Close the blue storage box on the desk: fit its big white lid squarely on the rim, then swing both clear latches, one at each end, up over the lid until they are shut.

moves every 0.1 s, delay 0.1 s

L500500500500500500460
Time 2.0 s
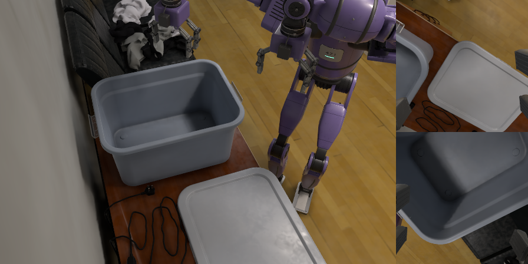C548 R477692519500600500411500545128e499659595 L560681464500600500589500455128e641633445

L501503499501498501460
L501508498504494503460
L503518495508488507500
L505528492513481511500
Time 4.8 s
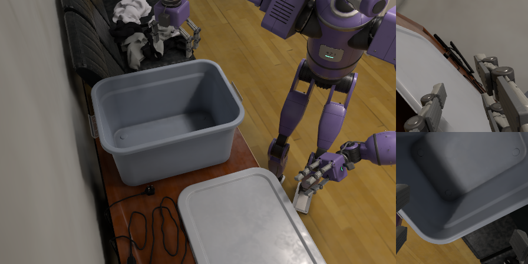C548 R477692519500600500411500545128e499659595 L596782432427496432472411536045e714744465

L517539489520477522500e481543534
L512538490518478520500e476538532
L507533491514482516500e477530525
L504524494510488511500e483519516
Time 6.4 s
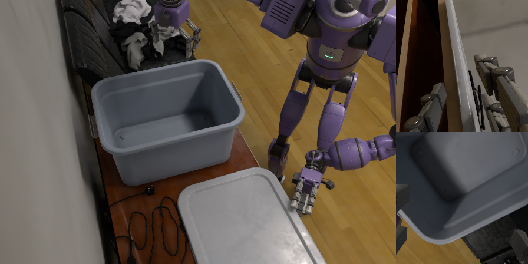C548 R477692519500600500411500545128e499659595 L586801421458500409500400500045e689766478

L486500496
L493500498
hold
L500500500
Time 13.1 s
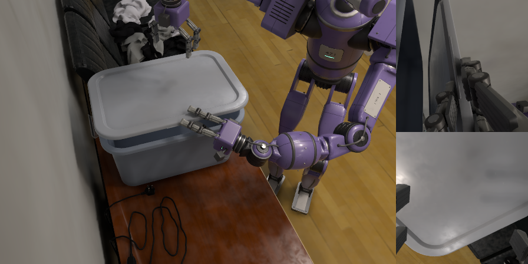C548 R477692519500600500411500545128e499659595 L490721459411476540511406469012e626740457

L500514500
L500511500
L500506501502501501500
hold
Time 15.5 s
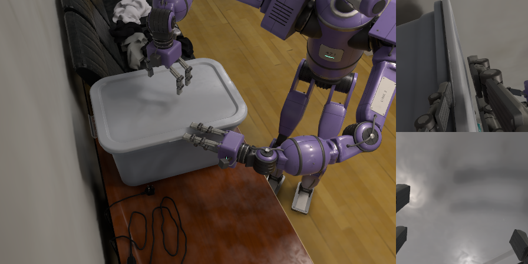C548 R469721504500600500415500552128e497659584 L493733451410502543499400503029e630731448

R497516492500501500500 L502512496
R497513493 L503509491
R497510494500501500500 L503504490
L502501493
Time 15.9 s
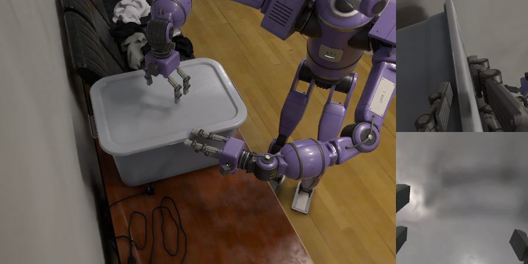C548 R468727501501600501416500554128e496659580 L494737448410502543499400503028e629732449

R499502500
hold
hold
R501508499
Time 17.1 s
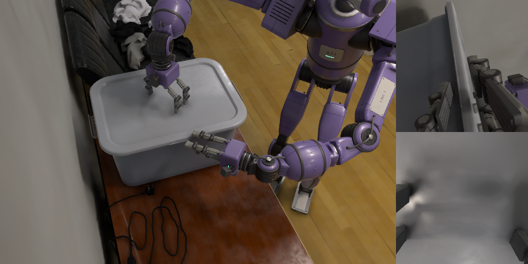C548 R467738501500600500416500554128e496659578 L494737448410502543499400503028e629732449

R501518500
R501519500
hold
hold
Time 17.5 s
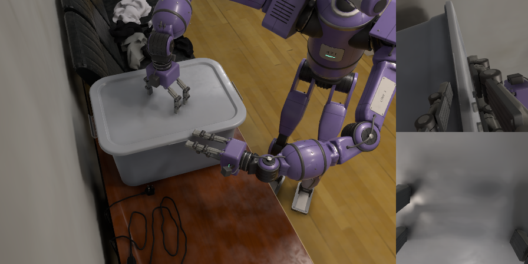C548 R467738501499600500416499554128e496659578 L495737448410502543499400503028e629732449

R501512500 L503499500500500500540
R500503500 L511497502500501500540
R497486498498501500500 L523494505500502500540
R489471497495503502500 L535489509501503500540
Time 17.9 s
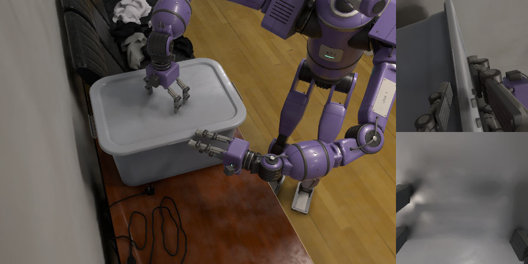C548 R466736501500600500416500554128e496659579 L500736449410502544499400503029e636734446

R471472495490507504500 L548486513501504500540
R453484492484511506500 L555484516501504501540
R443493490482513507500 L556485516501504501540
R441494489481513508500 L555485516501505500540
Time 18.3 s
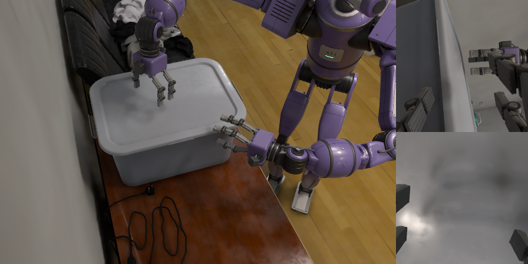C548 R448727497490597480425506565128e497659583 L523729455412501548500400502092e660734441

R442494490481513509500 L555485520501506500536
R442493491481513509500 L552485525501507501500
R441493491480513508500 L543486536501508501500
R441495490480513508500 L530488546501508501500
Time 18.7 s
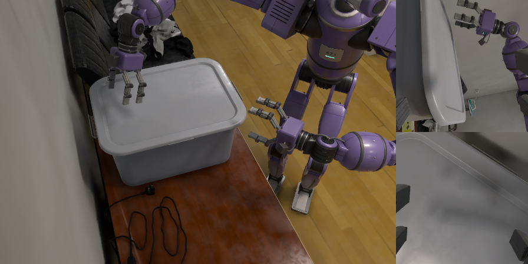C548 R423724493473586456437519576128e496660581 L545722467417501556500400501128e680731440

R444499490482513508500 L509493553501508500500
R450502491484511508500 L492498555501509500500
R465512494490507506500 L484500550501508500500
R480521497495504503500 L484500541500506500500
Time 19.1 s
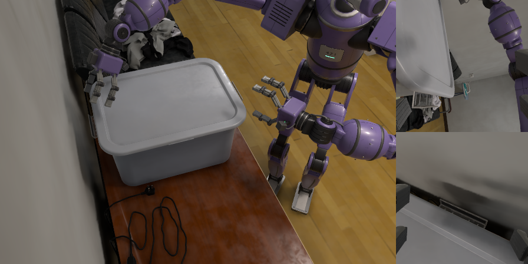C548 R403725490459572444447530579128e495662574 L546720488423500564500400500128e678731440

R491521498498502502500 L489500528500504500500
R496517499 L494500517
R499509502500501500500 L498500505500501500500
R502503506500502498500 L500500496
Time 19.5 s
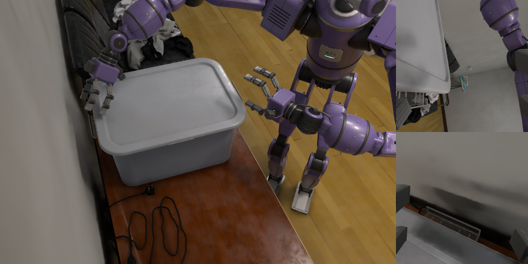C548 R400733489456570444449532580128e494666569 L542720499426500568500400500128e669731439

R504500513499503496500 L500500488
R507500518498504493500 L501500483
R508499525498506491500e503491519 L501500477
R510500531498508489500e503492525 L501500473
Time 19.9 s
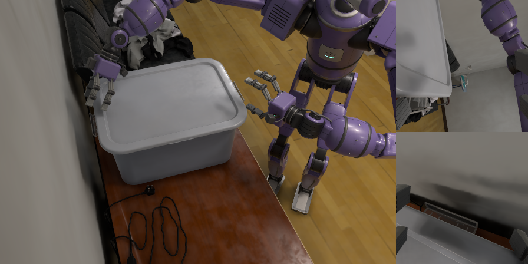C548 R402732497459573445457538582128e495663576 L542720491427500568499400500128e670731439

R512499533496509488500e504496532 L499500470
R512499533495510488500e504501535 L498500471
R513500532494510487500e505506538 L496500471
R515500532493510487500e507510540 L495500472
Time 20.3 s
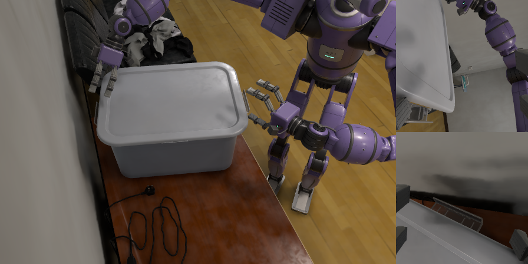C548 R406731510463575445473548584128e496663587 L542721480427501568499400500128e671731439

R516500530493510489500 L494499474
R516500529493510490500 L494499477
R514500523493508491500 L494499482
R511500517495507493500 L494499486
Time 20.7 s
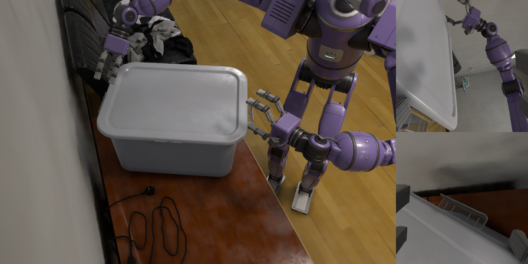C548 R412730524467575443494559580128e501668607 L541721468427501568499400500128e669730438

R508501511496505495500 L494499491
R506501506497503496500 L496499495
R505501503
L498499500
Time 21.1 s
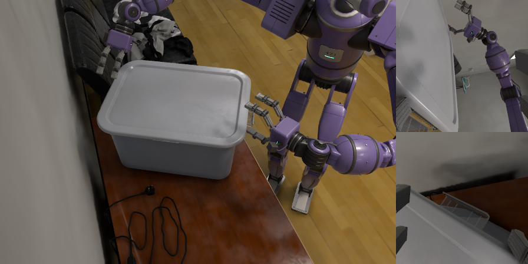C548 R414730528468574441500562579128e503669611 L539721465426501568498400500128e667730438

hold
hold
R498503499499500497500 L503502505500499502500
R495507498498499496500 L508506509500498502500
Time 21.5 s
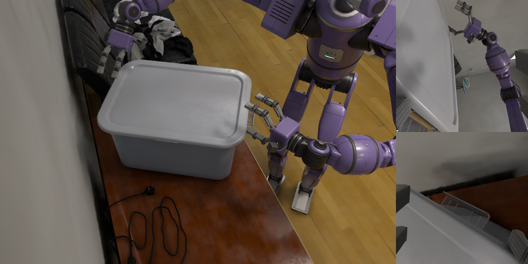C548 R414730528469575441501562578128e503669610 L540721465426501567499400500128e668730439

R492513495496498494500 L510516512501497501500
R491518494495498492500 L510522513
R493515493495499494500e491497475 L506521510500499500500
R496511495497499496500e494496481 L502516506
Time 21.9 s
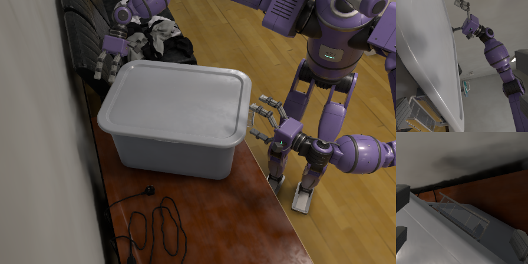C548 R411737526478573435505567574128e498670601 L544729470424500565500400500128e674736442

R498511497498500497500e495501487 L501514504
R497509496497501497500e495508492 L500514504
R497512497498500496500e495514493 L499515505
R497510491498500497500e494520495 L500512509
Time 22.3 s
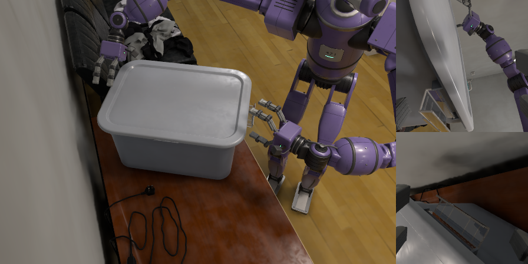C548 R410741524482572432508570571128e496673596 L544735472424500565500400500128e674739445

R497510485499500498500e495526496 L501510514
R498510482499500498500e494528493 L501508518
R497505480e494523490 L502503521
R496500479e496518489 L502497522e503502500
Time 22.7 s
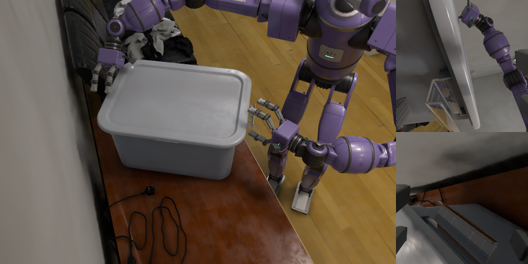C548 R409745518485571431510570570128e494682594 L544738479424500565500400500128e675741446

R496491486500500501500 L503489514e504494498
R497482494500500502500 L504480505
R499479498500500502500e501493504 L505479500499500499500
R501479498500500502500 L505480499499499498500
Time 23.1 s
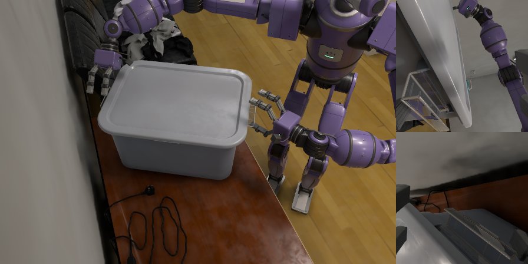C548 R407739513483571431508570570128e493685592 L546732484424501565499400501128e678737444

R501482499 L500484500496499495500
R501485499500501501500 L496489503493498491500
R501486498 L493489504490497488500
R502486499500500501500e502495504 L492489505489496486500
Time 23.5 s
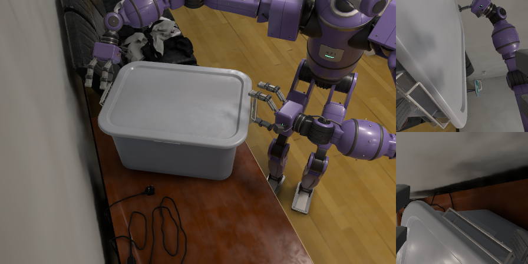C548 R408732512481570432507570571128e494680593 L545726485423517561486402510128e676718434

R502486499e501497503 L492490505489496486500
R502489501e501497503 L493491504490497488500
R502490500e500498502 L495493502493498491500
R502494500e500501502 L497495501496499494500
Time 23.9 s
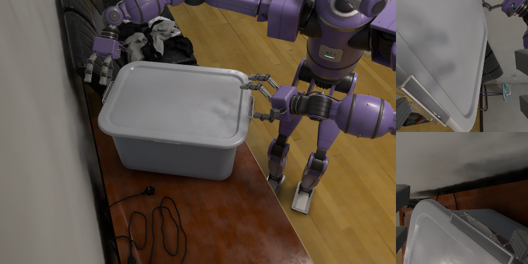C548 R408726512481570431507571571128e495679594 L542721487425539553468408523128e668687427

L499499501498500496500
hold
hold
hold
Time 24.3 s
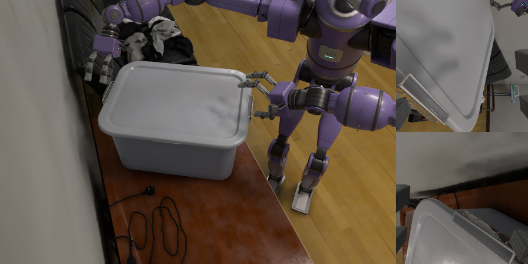C548 R409726512481570431507571571128e495679595 L541721487426542552465409524128e666683427

R503500497500499500500 L498500500
R506500495500498500500 L496500501
R509500497 L492500502500499500500
R512500497 L489500502500499501500
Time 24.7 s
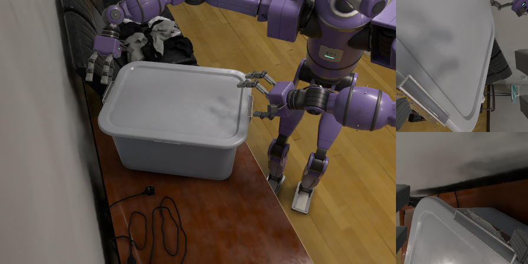C548 R410726511481570431504570571128e495678596 L540722487426543552464410524128e664682427

R514501497 L487499502500499502500
R515502496 L486498503
L486495504
hold
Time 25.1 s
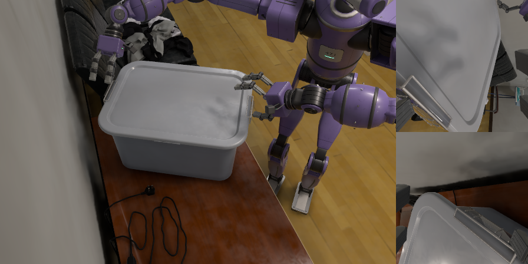C548 R412725512480571432499569572128e496678598 L539723486428547551460412525128e662678427

hold
hold
R506502492498503493500 L490494508501499507500
R502502490498502494500 L492495510501498507500
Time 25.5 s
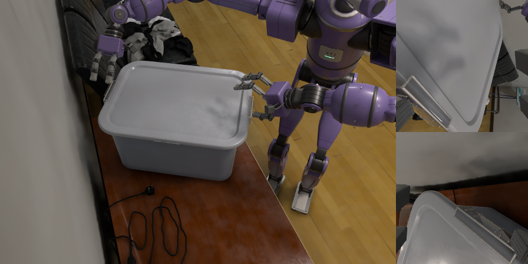C548 R412726511482571432498569572128e496678597 L539723487427548549459412525128e661676428

R500501487498501496500 L490496512501497507500
R500501485498500497500 L489496514502497507500
R501501484498499497500 L489495519503498506500
R502501484498499497500 L490495516502497505500e461435524
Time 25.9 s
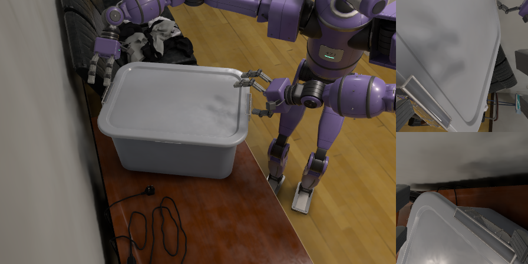C548 R410726508484571431493569572128e493680592 L539723491424546546459411522128e655660431

R498500485498499498500 L496494509500496506500e465435529
R492499486499500498500e493520477 L502493507500496506500e480458522
R491494489499501499500 L508495501e501486506
R493490496 L513497494501501502500
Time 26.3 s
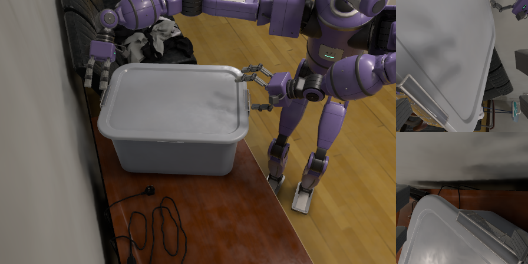C548 R407725502486570430490570571128e491687583 L540721494420543542462410519128e648640440

R496485502500501501500 L515496492501504502500
R498483503 L514495490501504502500e541541479
R498483503500500502500 L512495486500503502500e524506495
R500476505500500503500 L515492481501505502500
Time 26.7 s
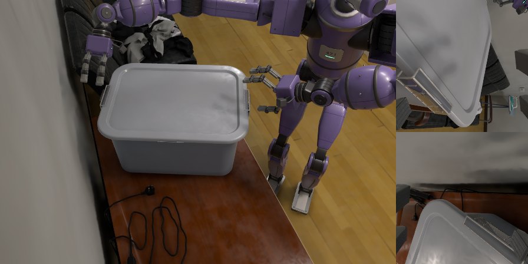C548 R406719503485570430490569571128e491685582 L546719490421540546465409520128e660651433

R502466509500501504500 L519489480501509502500
R504469508500500504500 L519491483501509501500e501470515
R504478503 L514495487501506501500e504489506
R502490500500500501500 L506499491e501495503
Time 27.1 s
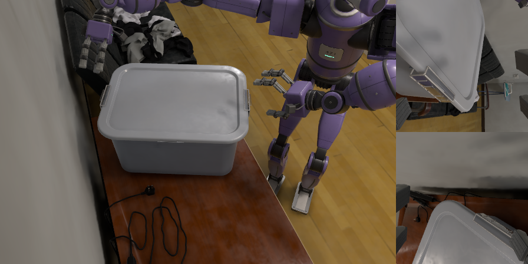C548 R407705506481569430486569571128e493676587 L554715481425537555470407522128e662637440

L500499497e500497502
Le500498501
hold
hold
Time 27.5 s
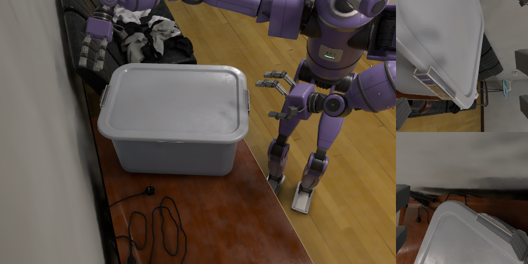C548 R407704506480569430485569571128e493675588 L554715481426537556470407522128e662636440

hold
hold
L500501500
hold
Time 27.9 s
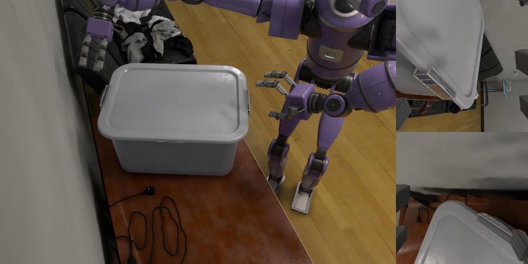C548 R407705506480569430486569571128e493675588 L554715480426537556470407522128e662636440

L500500499
hold
hold
hold
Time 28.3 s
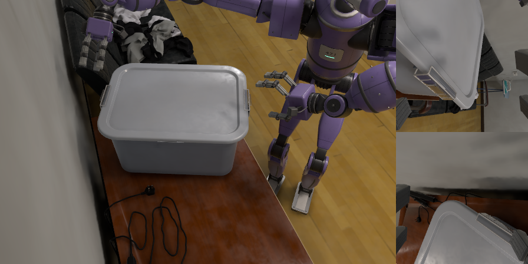C548 R407705506480569430486569571128e493675588 L554715480426537556470407522128e662636440

hold
hold
hold
hold
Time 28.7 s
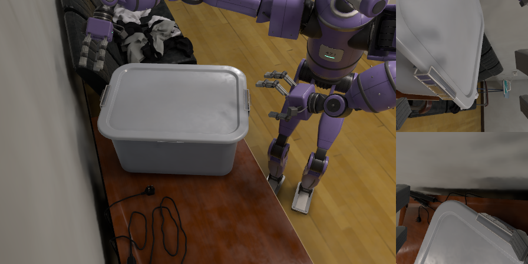C548 R407705506480569430485569571128e493675588 L554715480426537556470407522128e662636440

hold
hold
hold
hold
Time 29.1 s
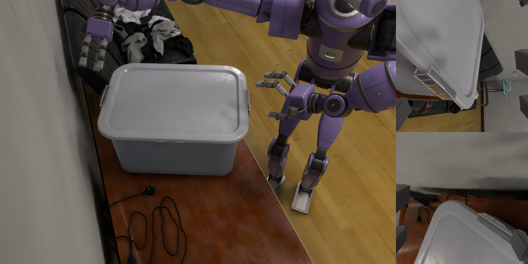C548 R407705506480569430485569571128e493675588 L554715480426537556470407522128e662636440

done
